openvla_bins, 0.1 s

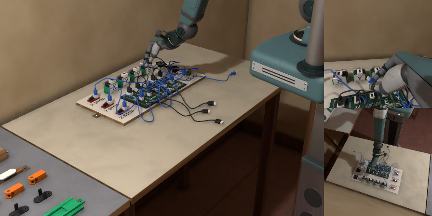R -60 -173 1829, -51 80 31, -27 -49 83, 1, tips 15 35 125, 16 57 126, 7 45 63. Base. Camera 867, -1 -87 -49

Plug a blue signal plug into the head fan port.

126 140 136 127 129 129 0 128 128 128 128 128 128 128 128 128 128 128 128
